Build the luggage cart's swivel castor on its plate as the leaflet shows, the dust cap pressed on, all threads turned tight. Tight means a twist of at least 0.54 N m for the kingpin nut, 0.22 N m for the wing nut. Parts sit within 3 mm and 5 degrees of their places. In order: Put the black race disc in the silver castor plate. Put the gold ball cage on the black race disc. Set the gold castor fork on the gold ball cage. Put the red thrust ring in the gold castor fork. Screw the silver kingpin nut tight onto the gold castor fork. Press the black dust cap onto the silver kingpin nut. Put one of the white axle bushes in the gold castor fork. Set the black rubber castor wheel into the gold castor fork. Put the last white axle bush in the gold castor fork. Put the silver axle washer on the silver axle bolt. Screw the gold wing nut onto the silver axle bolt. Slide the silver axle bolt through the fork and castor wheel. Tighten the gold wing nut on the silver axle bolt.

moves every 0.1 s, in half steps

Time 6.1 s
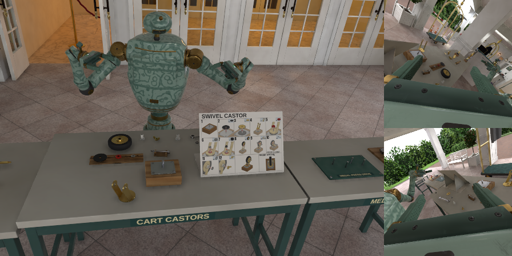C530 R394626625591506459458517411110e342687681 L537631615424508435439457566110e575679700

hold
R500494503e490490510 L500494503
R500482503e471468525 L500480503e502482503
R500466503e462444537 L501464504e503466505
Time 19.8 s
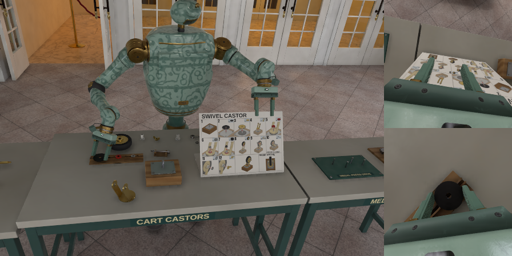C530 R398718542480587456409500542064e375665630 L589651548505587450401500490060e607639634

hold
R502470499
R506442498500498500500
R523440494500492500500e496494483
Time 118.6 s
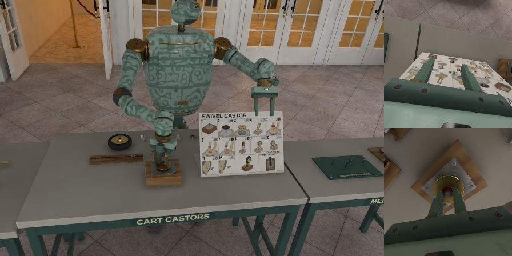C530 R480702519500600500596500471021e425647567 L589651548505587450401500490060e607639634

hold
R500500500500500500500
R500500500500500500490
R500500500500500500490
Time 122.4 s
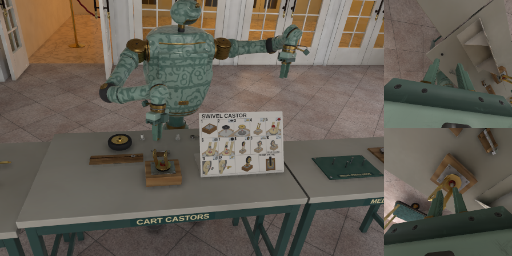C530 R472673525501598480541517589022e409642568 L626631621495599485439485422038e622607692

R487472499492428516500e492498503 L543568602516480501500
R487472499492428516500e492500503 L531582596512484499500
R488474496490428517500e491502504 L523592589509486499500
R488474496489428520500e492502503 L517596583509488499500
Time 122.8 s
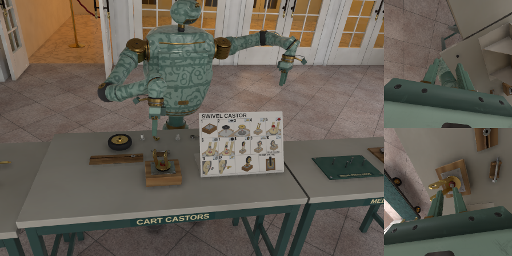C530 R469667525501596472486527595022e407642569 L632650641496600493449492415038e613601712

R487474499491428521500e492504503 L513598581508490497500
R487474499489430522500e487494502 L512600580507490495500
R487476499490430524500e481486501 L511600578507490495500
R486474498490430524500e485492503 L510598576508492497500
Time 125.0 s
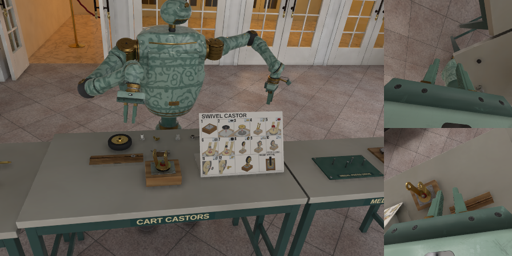C530 R439653522499587451400500503022e380640573 L622684653500600500452500412038e592603715

B499449469
B499447468
B499448468
B499449470
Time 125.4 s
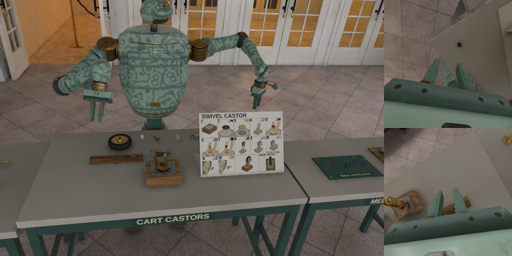C530 R403653521494587452401500512022e349640577 L598684634500600500444500417038e575603698

B499453472
B499459475
B500466479
R504498502 B500475485
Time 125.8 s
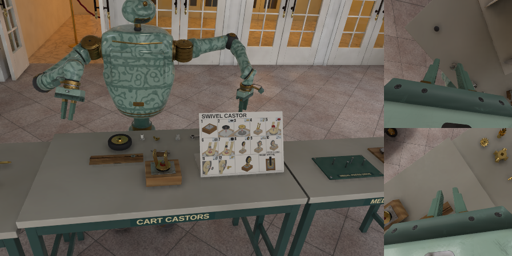C530 R376653523491587452402500519022e325640583 L579683622500600500438500421038e559603686

B500485491
L504502502500500500500
hold
hold
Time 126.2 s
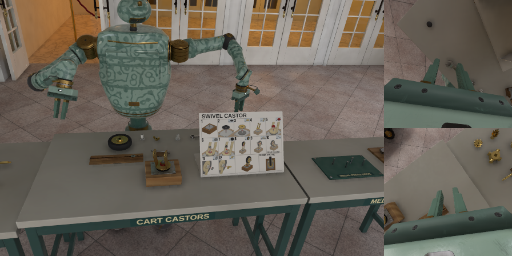C530 R368653524490587452402500521022e320640584 L573683618500600500437500423038e556603684

L500500500
hold
hold
hold
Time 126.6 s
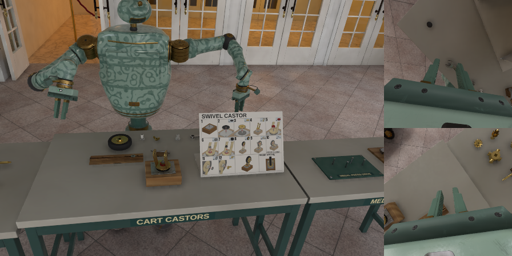C530 R369653523490587452402500521022e320640584 L573684618500600500437500423038e556603684

L506502501
L522516504498502504500
L546532507496504508500
L578544506
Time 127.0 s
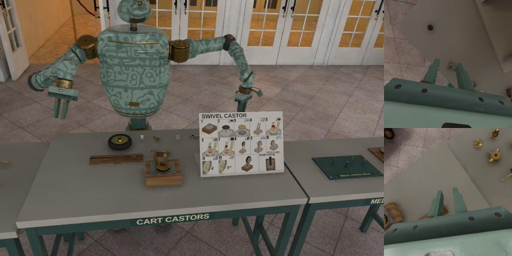C530 R369653523490587452402500521022e320640584 L576686619498600499436498423038e557605683

L599550506498500501500
L594562515500498497500e518532460
L577570526504496492500
L548562523
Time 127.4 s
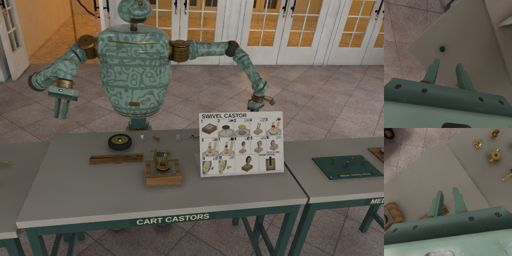C530 R369653523490587452402500521022e320640584 L598701622497600500437498423038e561611673

L521550512501500494500
L507528503
hold
hold
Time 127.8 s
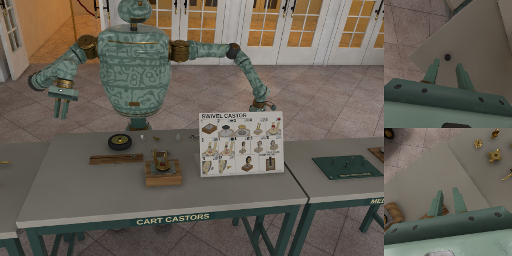C530 R369653523490587452402500521022e320640584 L600708623500600500436500423038e562612670

hold
hold
L497518502500498500496
L493538505
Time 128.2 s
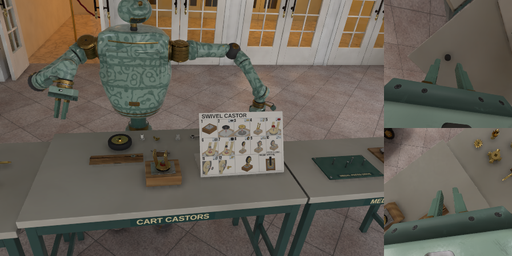C530 R369653523490587452402500521022e320640584 L600709624500600500437500422034e562612669

L493546505
L495548503
L496544501
L497536500499500498500
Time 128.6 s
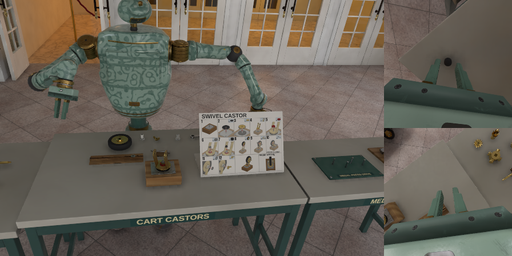C530 R369653523490587452402500521022e320640584 L599720624500600500437500422034e564614663

L500522500e505500477
L501508502500500500466e503496483
Le501496494
hold
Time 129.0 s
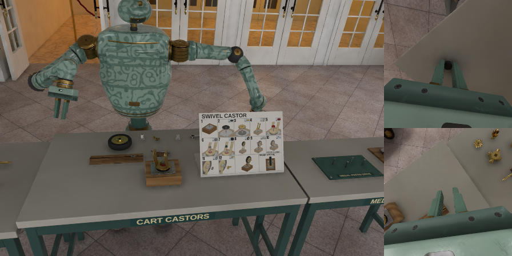C530 R369653523490587452402500521022e320640584 L599723624500600500437500422018e565614659

hold
hold
hold
L498472501
L496444498
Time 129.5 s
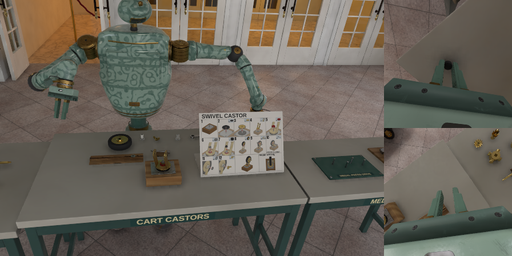C530 R369653523489587452402500521022e320640584 L599719624500600500437500422018e564613661

L485442486499504496500
L472450464497510492500
L451458434496516488500
L433462412497520485500
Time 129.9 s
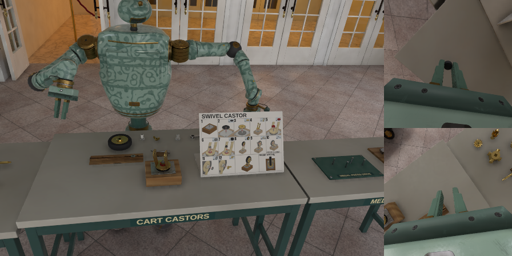C530 R369653524489587452402500521022e320640584 L591709614508600497431503428018e563609668

L418460411497522485500
L409458420498520487500e504504485
L399456434499518488500
L393454449499516491500
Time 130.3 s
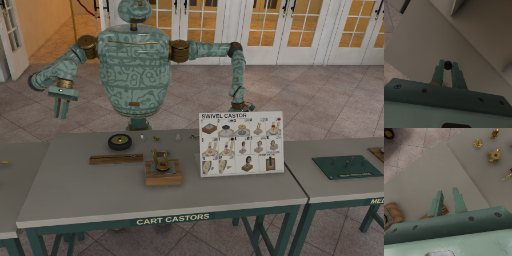C530 R369653523489587452402500521022e320640584 L570699597517598494421510439018e564609664

L386454463501514494500
L382452471503514498500
L381450477502512499500
L380452482503512500500
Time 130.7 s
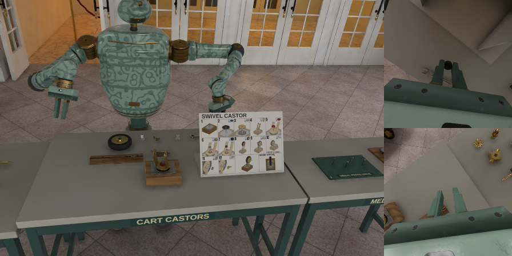C530 R369653523489587452402500521022e320640584 L544688591520598493416513448018e565610657

L379456481504512502500
L377460472505510504500
L380468458503510505500e491522376
L381476447505512507500e479512363
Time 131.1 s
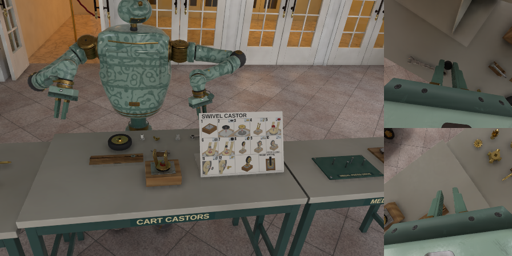C530 R369653523489587452402500521022e320640584 L518680583517598493411513456018e565614636

L388482435505512507500
L394492423506512508500
L403502412505512511500
L412510403504510512500
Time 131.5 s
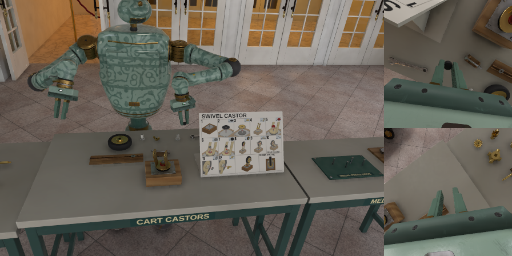C530 R369653523489587452402500521022e320640584 L496679565511599497407509464018e554615606

L418518398504510512500
L425522394504510512500
L431526392502510513500
L441528395501508512500
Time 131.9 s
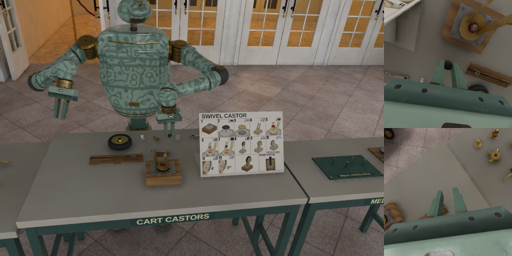C530 R369653523489587452402500521022e320640584 L482683545504600500404504471018e538620588

L466534407500506507500
L490540419499504506500
L508542431
L518540443
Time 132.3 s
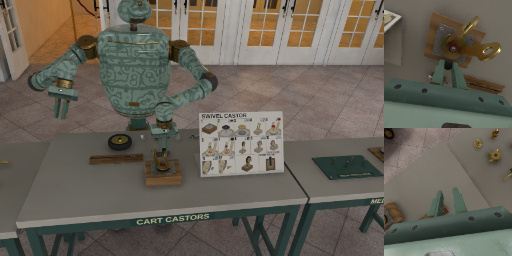C530 R369653523489587452402500521022e320640584 L477692525500600501403500474018e525627580

L516526467
hold
L506502498
hold
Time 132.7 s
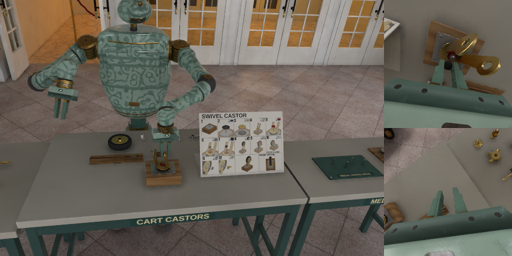C530 R369653523490587452402500521022e320640584 L479694522500600500403500474018e523629579

L503500500
L501500502500502500500
L499504498500512500500
L498506497500524500500
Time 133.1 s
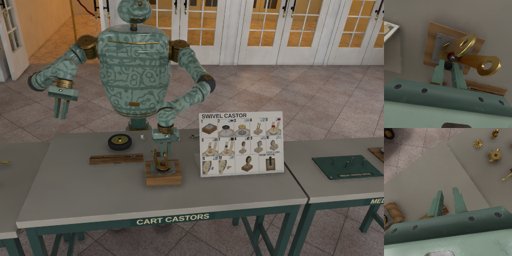C530 R369653523490587452402500521022e320640584 L479695522500600500403500478018e523629579

L495508496502532499500
L495510496500534500500
L495510496500532500500
L495510496499532498500
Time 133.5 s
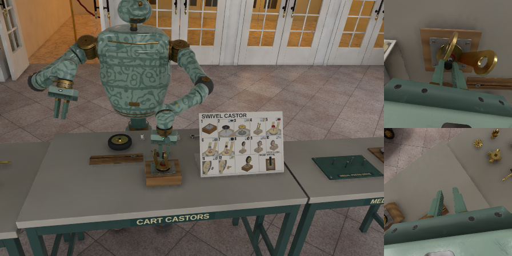C530 R369653523490587452402500521022e320640584 L477697521500600500400500505018e520631579

L495512496499532498500
L496514498500528500500
L499516498
L500520500500504500500
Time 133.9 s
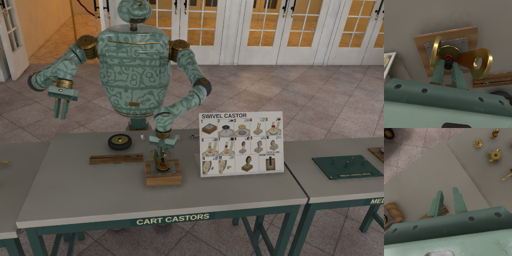C530 R369653523490587452402500521022e320640584 L476700520500600500402500521018e518633578

L501524502
L501522502
L502522503
hold
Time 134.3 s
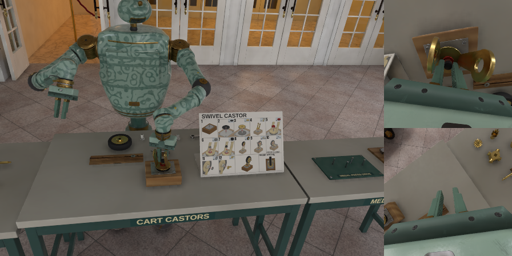C530 R369653524490587452402500521022e320640584 L476701520500600499402500522018e517634578

hold
L502516503
L502508503
L502502503
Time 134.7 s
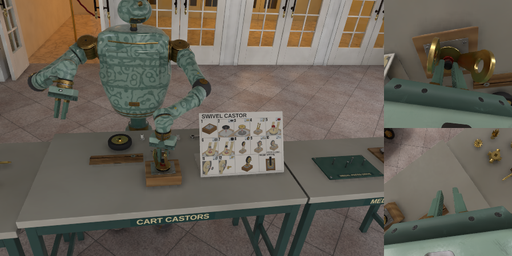C530 R369653524490587452402500521022e320640584 L476701520500600500402500522018e518634578

L502496503
hold
L502494503
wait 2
L501498502500500500500
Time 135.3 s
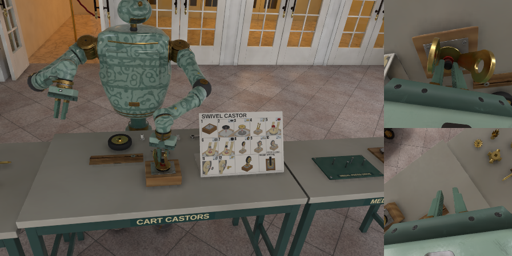C530 R369653523490587452402500521022e320640584 L476701520500600500402500522018e518634579

hold
hold
hold
L500500500500500500500
hold
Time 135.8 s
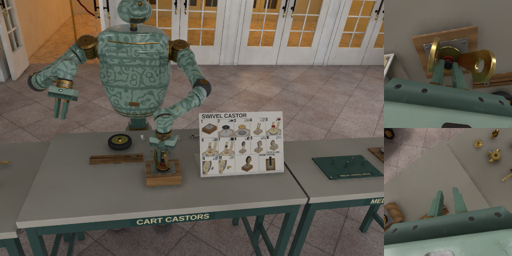C530 R369653523490587452402500521022e320640584 L476701520499600500402499522018e518634579

hold
hold
L501500502500500500510
L501500502500500500506
hold
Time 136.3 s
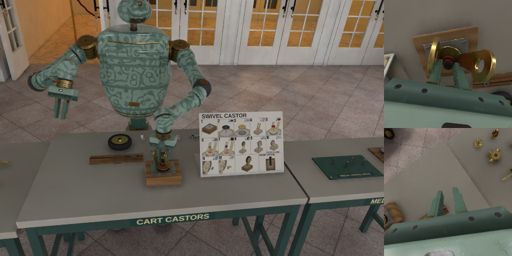C530 R369653523490587452402500521022e320640584 L476701520499600500402499522024e518634579

hold
R506502501500498500500 L500492503
R525512504500490503500 L501472509499500498500
R553526509497480507513 L503450515
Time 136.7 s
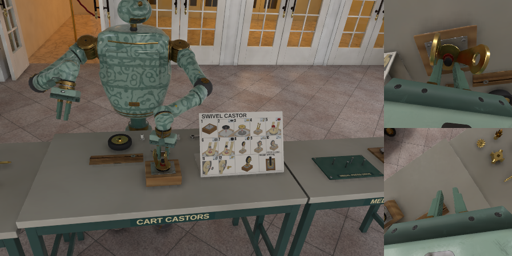C530 R372655524491587452401499516022e321641584 L476697521500600500402500522024e519633579

R581542514495468511500 L502436520498502501500
R600552517496460512500e563558492 L495434523492506506500
R608556522496454515500 L476450525476516512500
R605558531497450517500 L457468523465524517500
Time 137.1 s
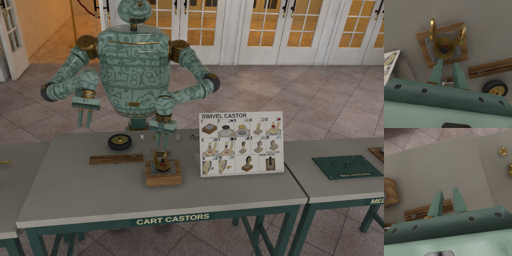C530 R394667528497585447402488485022e334652582 L473685526493599487405498530024e528629582

R594558554499446516500 L448476524457530518500
R579558574502440516500 L446478524452532519500
R557554594505438514500 L453480521459526514500
R538548610510438510500e482530540 L467484516471518511500
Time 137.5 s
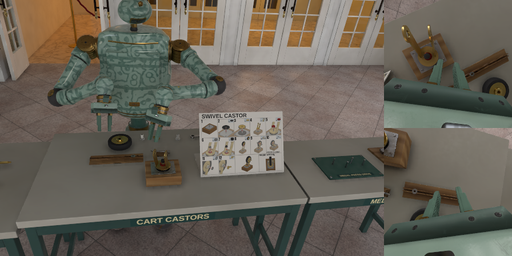C530 R410679546511586450420477445035e339661586 L463681531477589460413499550024e536634590

R530548616513440508500e478528542 L481492508485510506500
R535550615515440504500e482526540
R544554611519442499500e490528539
R552558608521444495500e500530539
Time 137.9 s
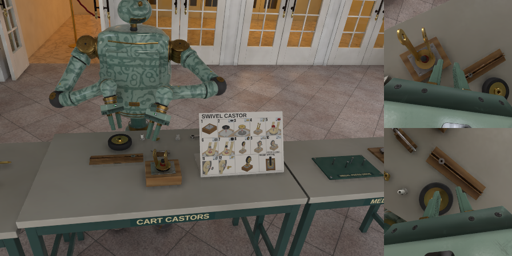C530 R418691570527591468453483413035e336667595 L461680531474587457415500552024e538636592

R561558604520448491500
R563558600519450489500
R562556591518454487500
R557552577514462485500
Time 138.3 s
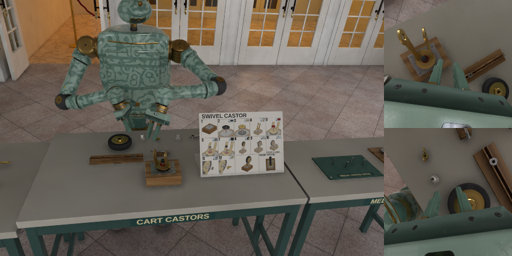C530 R432703591542590492487497401035e339674603 L461680531474587457415500552024e538636592

R543544550509476489500
R528534526504488495500
R512520511
Re503504508
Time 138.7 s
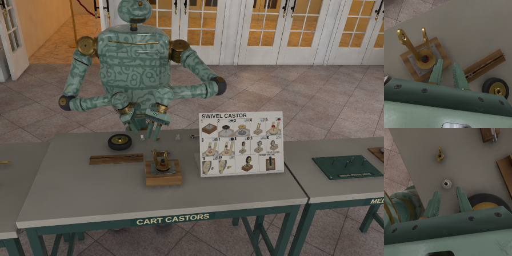C530 R437709596546589497496499400035e342677607 L461680531474587457415500552024e538636592

R499500498502500499500
hold
hold
R517512503500500500496
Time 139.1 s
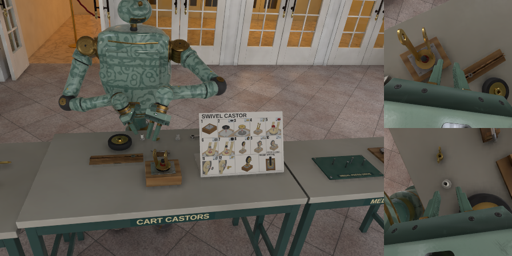C530 R438709596546589498496500400035e341677607 L461680531474587457415500552024e538636592

R532524504
R532532504
R524534503
R513522501
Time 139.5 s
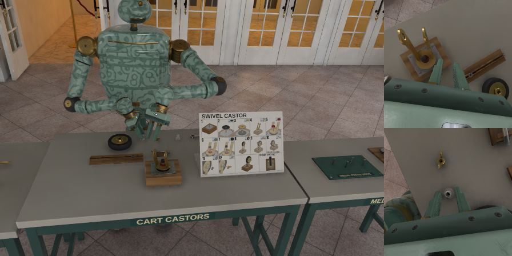C530 R444716597546589498496500400031e347679608 L461680531474587457415500552024e538636592

R504508499500500500468
hold
hold
hold
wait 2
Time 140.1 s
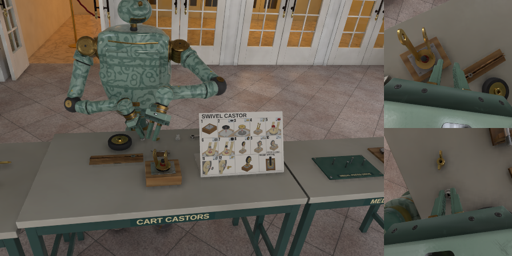C530 R444717597546589498496500400012e348679608 L461680531474587457415500552024e538636592

R500474500e504500499 L494500512504486517500
R499448498500502500500 L486502522509470533500
R499440488501512494500 L482506527514460544500
R495442472501524487500 L479506529519456551520
